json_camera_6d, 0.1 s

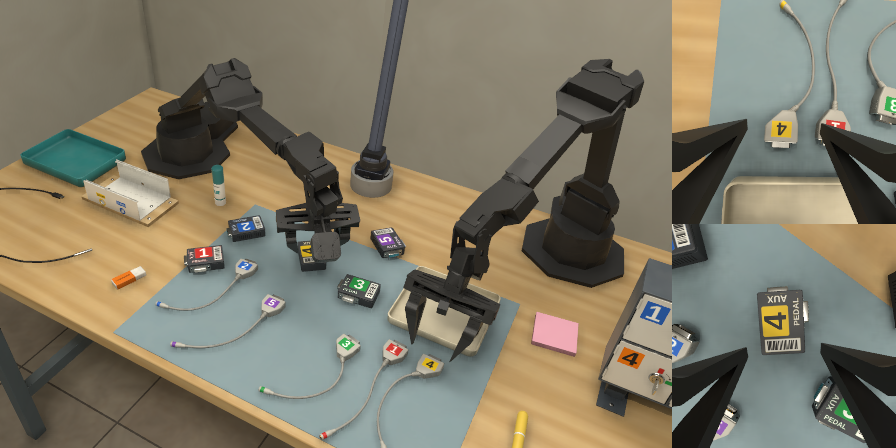R -41 46 1172, -8 63 78, 98 -7 16, 66. L 161 199 994, -25 92 29, -86 -35 36, 66. Camera 828, 4 -78 -62
{"right": {"position": [-0.041, 0.046, 1.172], "rotation": [-0.156, -0.777, 0.610, 0.985, -0.074, 0.159], "gripper": 0.066}, "left": {"position": [0.161, 0.199, 0.994], "rotation": [-0.437, 0.156, -0.886, -0.864, -0.348, 0.365], "gripper": 0.066}}

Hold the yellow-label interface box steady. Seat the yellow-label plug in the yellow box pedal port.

{"right": {"position": [-0.041, 0.049, 1.175], "rotation": [-0.156, -0.777, 0.610, 0.985, -0.074, 0.159], "gripper": 0.066}, "left": {"position": [0.160, 0.200, 0.994], "rotation": [-0.438, 0.151, -0.886, -0.862, -0.350, 0.366], "gripper": 0.058}}
